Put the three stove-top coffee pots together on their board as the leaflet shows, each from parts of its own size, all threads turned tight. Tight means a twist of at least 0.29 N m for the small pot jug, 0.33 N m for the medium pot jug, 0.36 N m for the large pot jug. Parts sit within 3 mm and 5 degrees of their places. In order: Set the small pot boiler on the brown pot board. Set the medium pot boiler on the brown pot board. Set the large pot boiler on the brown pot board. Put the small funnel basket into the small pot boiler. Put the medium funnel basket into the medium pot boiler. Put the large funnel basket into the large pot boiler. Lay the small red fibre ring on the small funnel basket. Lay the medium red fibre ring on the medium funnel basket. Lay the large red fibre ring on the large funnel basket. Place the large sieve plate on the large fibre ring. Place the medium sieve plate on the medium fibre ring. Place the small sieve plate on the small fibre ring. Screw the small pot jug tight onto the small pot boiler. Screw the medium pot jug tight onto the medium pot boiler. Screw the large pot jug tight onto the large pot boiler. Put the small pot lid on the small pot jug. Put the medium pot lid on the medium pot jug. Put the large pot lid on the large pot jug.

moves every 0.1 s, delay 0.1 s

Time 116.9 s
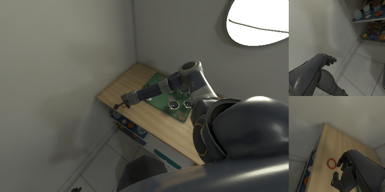C554 R465666352500600499442501582006t517532607i518562608m506543575r490540566l479539559e550577336 L405716217500600500550500413096t515512623i521394624m504394625r487393622l472396602e436600157

R498502501501497500500
R495505502501493501500
R493508502500492501500
R494509501500492500500
R496512501500495500500
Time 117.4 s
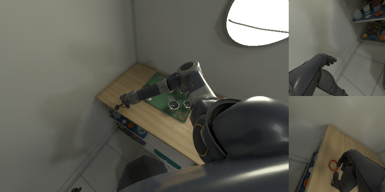C554 R463669353500600500435500576006t517532607i518562608m506543575r490540566l479539559e549577336 L405716217500600500550500413096t515512623i521394624m504394625r487393622l472396602e436600157

R499514500500498500500
R500513499e496508498
R501509499e497505499
R501504499e499503499
Re499500500
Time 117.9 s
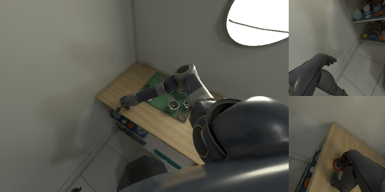C554 R462675353500600500432500573006t517532607i518562607m506543575r490540566l479539559e546581335 L405716217500600500550500413096t515512623i521394624m504394625r487393622l472396602e437600157

R501500500
hold
Rt500504500i500496501
R501499500t500505500
Ri500495500
R500499499i501495500
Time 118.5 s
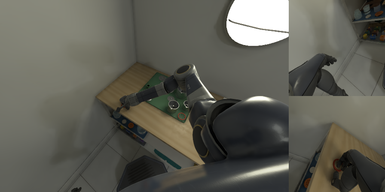C554 R462675353500600500432500573002t517534607i518560608m506543575r490540566l479539559e546581335 L405716217500600500550500413096t515512623i521394624m504394625r487393622l472396602e437600157

Rt500501500i501495500
Rt500501500i501495500
Rt500502500i500495500
Rt500503500
Rt500504500
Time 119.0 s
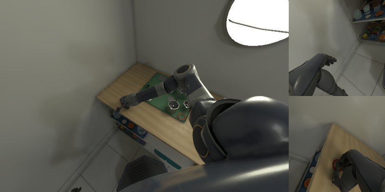C554 R462675353500600500432500573000t517537607i519553608m506543575r490540566l479539559e546581335 L405716217500600500550500413096t515512623i521394624m504394625r487393622l472396602e437600157

Rt501502498i501498498m500500499
Rt501504496i501495496m500500497r500500498l500500498
Rt501505496i501494495r500500497l501500497
Ri501494497m500500497
R502497500i501494497m500500497r500500497l501501497
